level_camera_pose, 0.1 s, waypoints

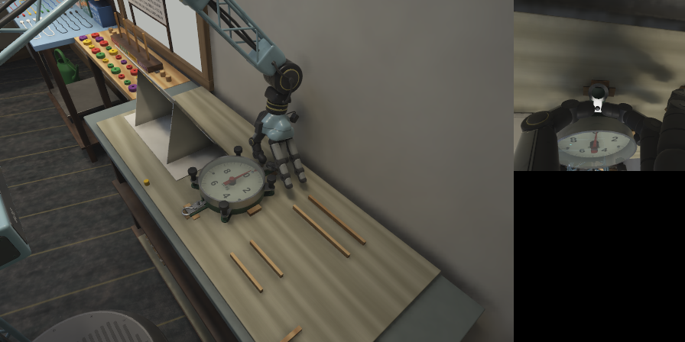R 39 680 744, -12 97 -20, 65 -7 -76, 9, tips 0 -20 158, 30 121 160, 0 13 160, -30 123 158. Camera 722, 1 69 72, 100 -1 0
R510670436488597480565493424009t500500500i500500500m500500500r500500500

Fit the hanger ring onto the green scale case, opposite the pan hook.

R509670436486597480564493423001t500506499i500503497m500494500r500502499
